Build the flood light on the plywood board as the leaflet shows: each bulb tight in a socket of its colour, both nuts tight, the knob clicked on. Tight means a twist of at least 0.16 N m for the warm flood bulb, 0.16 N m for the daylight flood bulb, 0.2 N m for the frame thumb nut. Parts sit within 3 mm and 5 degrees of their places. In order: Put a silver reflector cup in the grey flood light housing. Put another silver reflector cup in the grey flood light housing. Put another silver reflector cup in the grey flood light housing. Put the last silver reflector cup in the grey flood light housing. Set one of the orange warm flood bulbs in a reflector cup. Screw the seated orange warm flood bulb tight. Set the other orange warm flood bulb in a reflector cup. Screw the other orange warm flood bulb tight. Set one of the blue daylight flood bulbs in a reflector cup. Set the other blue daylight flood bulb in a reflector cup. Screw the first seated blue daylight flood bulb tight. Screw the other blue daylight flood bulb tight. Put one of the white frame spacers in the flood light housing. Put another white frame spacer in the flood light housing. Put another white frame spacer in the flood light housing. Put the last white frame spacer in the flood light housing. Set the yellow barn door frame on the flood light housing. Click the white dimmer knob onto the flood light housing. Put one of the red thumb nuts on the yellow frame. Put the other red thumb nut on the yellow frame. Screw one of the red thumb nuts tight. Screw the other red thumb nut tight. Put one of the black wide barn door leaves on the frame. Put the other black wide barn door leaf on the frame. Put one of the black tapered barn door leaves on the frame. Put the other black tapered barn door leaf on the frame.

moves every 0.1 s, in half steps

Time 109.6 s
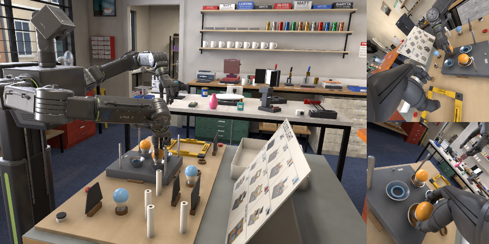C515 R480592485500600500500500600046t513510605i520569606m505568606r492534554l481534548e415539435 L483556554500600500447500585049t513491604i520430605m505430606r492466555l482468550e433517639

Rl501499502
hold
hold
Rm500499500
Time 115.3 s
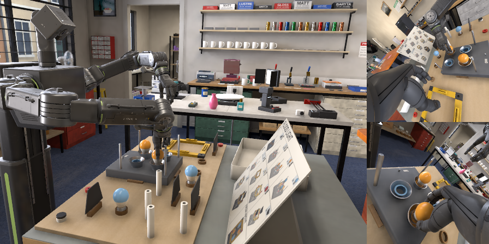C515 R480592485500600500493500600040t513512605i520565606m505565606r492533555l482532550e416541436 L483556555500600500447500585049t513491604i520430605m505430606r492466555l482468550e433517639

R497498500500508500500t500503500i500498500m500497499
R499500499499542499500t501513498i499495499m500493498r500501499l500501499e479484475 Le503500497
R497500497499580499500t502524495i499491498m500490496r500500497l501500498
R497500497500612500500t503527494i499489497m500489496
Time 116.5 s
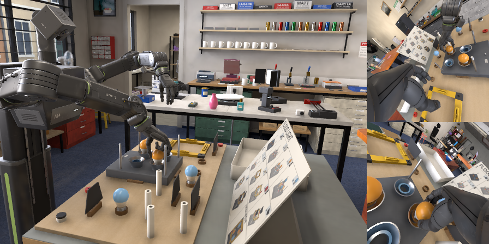C515 R480593485498600500600502509037t512515604i521564605m505564605r492533549l482533545e408522430 L483556555500600500447500585049t513491604i520430605m505430606r492466555l482468550e433517639

R497498500498632496500e562486574
R497498500499632499500t506524494i497486497r500501499l500501499e566458602
R496498499499634499500e566434632
R496496499496628499500t511524494m499484495e557434641
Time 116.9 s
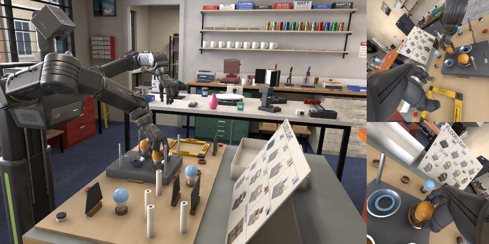C515 R480593485499600502580502439035t505516604i522563605m505564606r492534548l482533544e417517445 L483556554500600500447500585049t513491604i520430605m505430606r492466555l482468550e433517639

R497494500496612499500t515523494r500501499l500501499e546454627
R497492503496590499500e535480598
R502492504496562499500t518523494i497485497m500490497e522492567
R503494506497538500500e516498545
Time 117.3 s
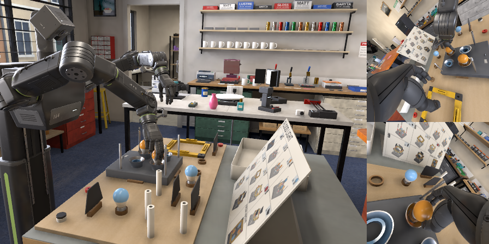C515 R479593484500600501539501408030t504518603i520563605m504558604r492535548l482534543e423511461 L483556554501600500447500585049t513491604i520430605m505430606r492466555l482468550e433517639

R507494507499520499500t520522494i498485496m500493498r499501499l500501500
hold
hold
hold
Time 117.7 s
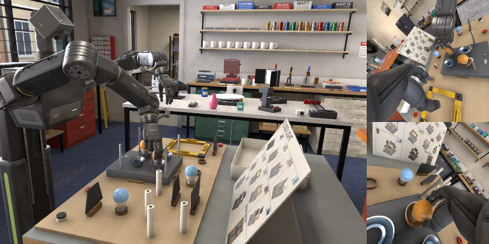C515 R478593484500600500529500404028t504519603i520562605m504558605r491536547l482535543e424511464 L483556554501600500447500585049t513491604i520430605m505430606r492466555l482468550e433517639

Ri497484496r500501500
Rt512515497i498489498m500495499 Lt499503500i500497500m500497500
R507494507500500500500t505504500i499497500m500499500r500500499 L500500503500498500500
R507492507t500499500i500501500m500501500r500499500
R506488505i500501500 Lt500501500
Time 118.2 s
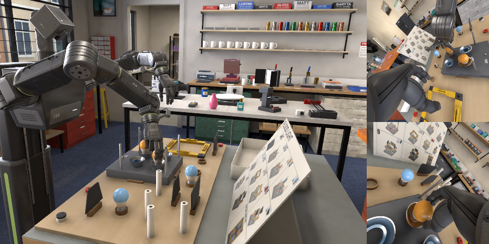C515 R479593484500600500529500404031t502518603i520564606m504559605r491536547l482535543e424511464 L483556554500600500446500584054t512494604i520428605m505427606r492466555l482468550e433517639

R504478504t502498500i501501499m500501499 L500502497500498500500
R502448504t503499500i501502500m500501499e486462515 L506508476500496500500
R499416501t505495500i500505499m501504499r500500501l500500501e475442515 L511518447500492500500
R494390495500496500500t507489501i500511500m501511500l500498502e462426508 L521528413500486500500
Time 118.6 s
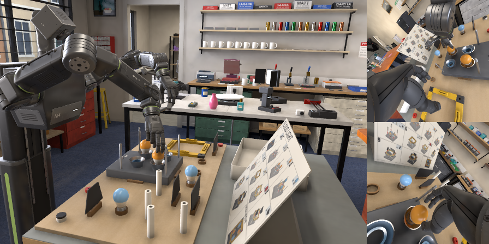C515 R480584485500600500529500404040t505514603i521568605m504564605r492535547l481535543e422506465 L485558550500600500444500583054t513494604i520427605m505427606r492466555l482468550e435516636

R489382482500486500500t507490501i499508500r500499505l501498505e450426489 L529538387500480500500
R483404460500468500500i500503500r500499504l500499503e441436458 L534544370499476499500
R475440441500448500500t503498500l500500502e434454430 L536548364499474499500
R469478428500434500500t502499500r500500502l501499502e430476405 L535546363499474499500
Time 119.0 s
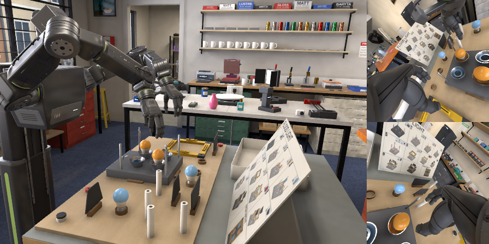C515 R478570480500600500543500410056t511506604i520574605m505573605r492534551l481534547e412494460 L490564532499600501435499576055t513494604i520427605m505427606r492466555l482468550e446511618

R465504423500426500500l501499503e428498387 L535546363500474497500
R462520421500422500500r500500502e426534365 L536546364498474496500
R462528421500420500500r500500502e420570349 L536548364498472496500
R463530419500420500500l500500501e411600346 L535548366497472497500
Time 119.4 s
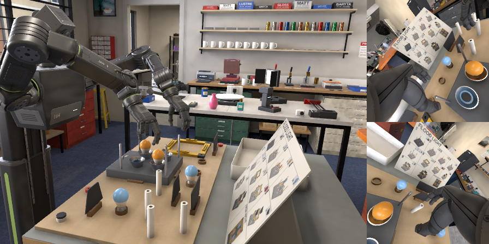C515 R472573466500600500581500441056t512505604i520573605m505573605r492534554l482533550e400497438 L498574507499600501423499564055t513494604i520427605m505427606r492466555l482468550e453511594

R465530418500420500500r500500502e403616358 L535548366499474499500
R463530416500420500500e397622379 L536546367499474499500
R463530416500422500500e392608405 L536546367498474496500
R463530416500422500500 L538544366498474496500e470598333
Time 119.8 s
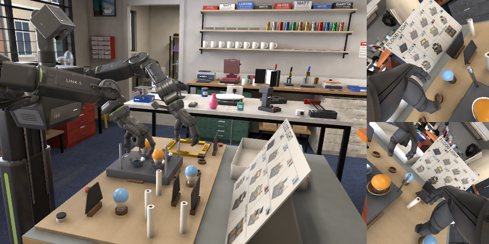C515 R467578451499600500599501483056t512505604i520573605m505573605r492534555l482533550e384516416 L505581485499600501414498552055t513494604i520427605m505427606r492466555l482468550e455519568

R465528418500420500500e411576452 L534544376498476496500e452618332
R463528419500420500500e425570466 L522548411497480497500e452608370
R463530419500420497500e440560477 L511546453e465582418
R465528421500420497500 L504534484e482552461
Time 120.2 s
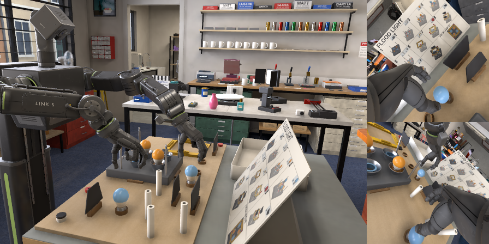C515 R461584437499600500596501529056t512505604i520573605m505573605r492534556l482533550e370528409 L509589470499600501410499543055t513494604i520427605m505427606r492466555l482468550e448535546

R469528428500424497500 L501520499
R478532447500442497500
R486534468501464499500
R491526486
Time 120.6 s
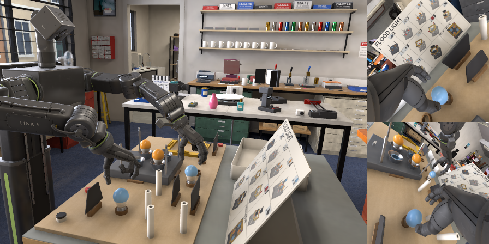C515 R458588429500600501583500555056t512505604i520573605m505573605r492534556l482533550e367533408 L510591470500600500409500543055t513494604i520427605m505427606r492466555l482468550e448539544

R494516497
R496504502497498500500
R497500503
hold
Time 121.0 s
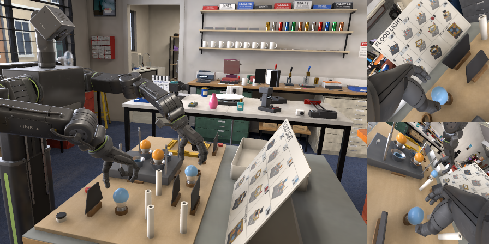C515 R457590428500600500582500558056t512505604i520573605m505573605r492534556l482533550e367534408 L510591470500600500409500543055t513494604i520427605m505427606r492466555l482468550e448539544

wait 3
R499498504
R500498506 L496498510
hold
hold
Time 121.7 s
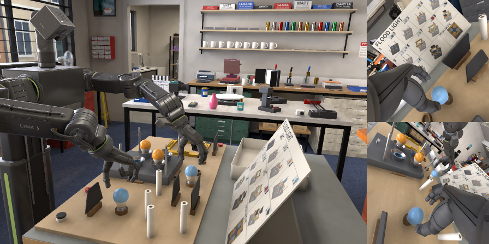C515 R458591428500600500582500558056t512505604i520573605m505573605r492534556l482533550e367534408 L510591470500600500409500542055t513494604i520427605m505427606r492466555l482468550e448538545

R499498504
L497498506
hold
hold
R497506503 L496508504
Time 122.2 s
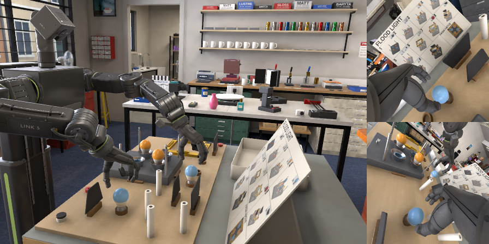C515 R458591428500600500582500558056t512505604i520573605m505573605r492534556l482533550e367534408 L510591471500600500409500542055t513494604i520427605m505427606r492466555l482468550e449538546

R497518503 L496518504
R497536503 L496534504
R497546503 L497544503e493546490
R497546503 L497546503
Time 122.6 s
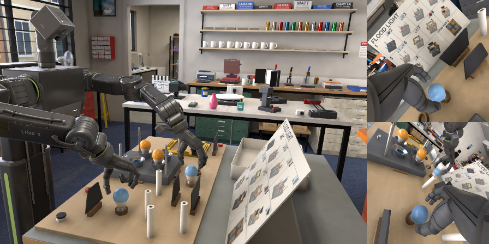C515 R458597428500600500582500558056t512505604i520573605m505573605r492534556l482533550e368535408 L510596471500600500410500543055t513494604i520427605m505427606r492466555l482468550e448541545

R499536504 L499538504
R499524504 L497526506
R499514504 L497514506
R497506503
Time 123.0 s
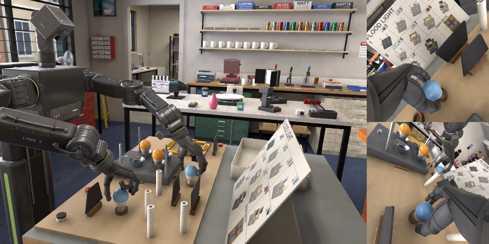C515 R458601428500600500582500558056t512505604i520573605m505573605r492534556l482533550e369537408 L510601471500600500409500543055t513494604i520427605m505427606r492466555l482468550e448546545

hold
hold
hold
Rt500507500i499494500m500495500 Lt500495500i500505500m500505500e496512493
hold
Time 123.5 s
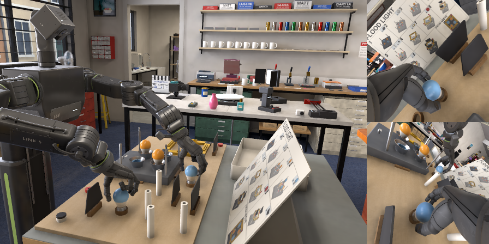C515 R458601428500600500582500558054t512506604i520572605m505573605r492534556l482533550e369537408 L510601471500600500410500543053t513494604i520428605m505427606r492466555l482468550e448547545

Ri500494500 Lt500495500i500505500m500505500
Rt500505500i500495500m500495500 Lt500495500i500505500m500506500
Rt500504500i500495500m500495500 Lt500496500i500505500m500506500
Rt500504500i500495500 Lt500496500i500505500m500506500
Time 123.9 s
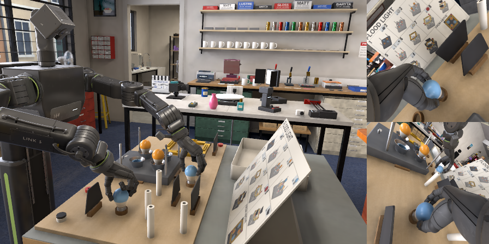C515 R458601428500600500582500558041t512512604i520565605m505566605r492534556l482533550e369536408 L510601471500600500409500542041t513488605i520435605m505435606r492466555l482468550e447547545

Rt501500500i500499500m501500500 Lt500501500i500501500m500501500
Rt501507500i500498500m500498500r500500499l500500499 Lt500494500i499502500m500503499
Rt501513499i499496500m500495499r500500497l500500498 Lt501487498i499505499m500505498r500500498l500500498
Rt501516497i499493499m500493498l501500498 Lt501483497i499507499m500507498l501500498
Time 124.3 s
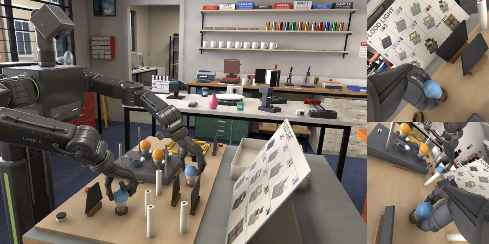C515 R458601428500600500582500558039t513514605i520565606m505566605r492534554l482533549e369536408 L510601471500600500409500542038t513487605i520436605m505436605r492466554l482467549e448547545

Rt501514498l501501498 Lr500500498
Rt501515497i499490498m500491498r500500498l501501498 Lt501484497i499509499m500509498r500500498l501499498
Rr500500498 Lr500500498
Rr500500498l500500498 Lr500500498l500500498
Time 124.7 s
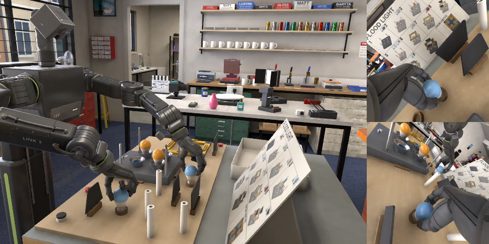C515 R458601428500600500582500558038t513514604i520564605m505565605r492534551l483534547e369536408 L510601471500600500409500542038t513486604i520436606m505436605r492466552l483467547e448547545

Lr500500498l500500498
Ri500492499r500500498l500500498
Lr500500498l500500498
hold
Ri499492499r500501498l500501498 Lt500484497r500500498l500499499
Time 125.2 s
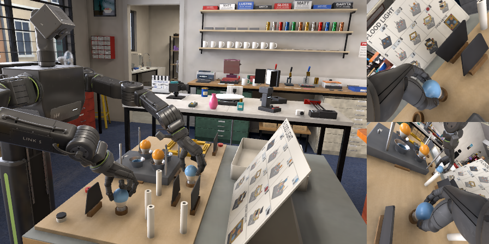C515 R458601428500600500582500558038t513514604i521564605m505565605r492534549l482534544e369536408 L510601471500600500409500542038t513486604i520436606m505436605r492466549l482467544e448547545

L496490504
L496480504
L495462506500498500500r499499499l500499499
Rr500501499l500501500 L491446513500492500500
